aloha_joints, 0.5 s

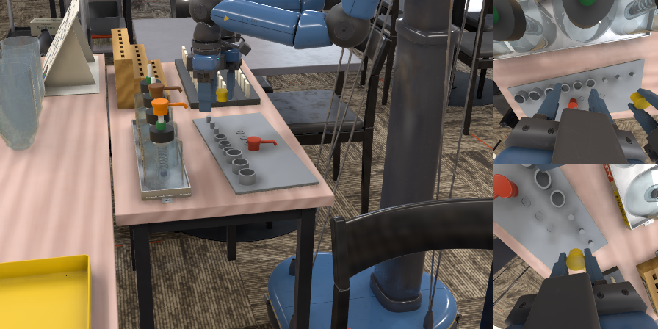R joints -19 -7 102 0 -95 -49, 378 -114 95, 0 0 -100, 93 -38 0, 33. L joints -27 8 92 0 -99 8, 438 30 128, 0 0 -100, -33 -94 0, 54. Torso joints 828. Base. Camera 664 1560 697, -19 -88 -43, -98 20 1
[-0.478, 0.131, 1.599, -0.003, -1.729, 0.144, 0.57, -0.326, -0.117, 1.776, 0.002, -1.654, -0.857, 0.35, 0.828, 0.000, 0.000, 0.000]

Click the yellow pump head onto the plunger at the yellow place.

[-0.547, -0.116, 1.745, -0.003, -1.628, 0.204, 0.57, -0.269, 0.138, 1.754, -0.002, -1.892, -0.656, 0.26, 0.828, 0.000, 0.000, 0.000]
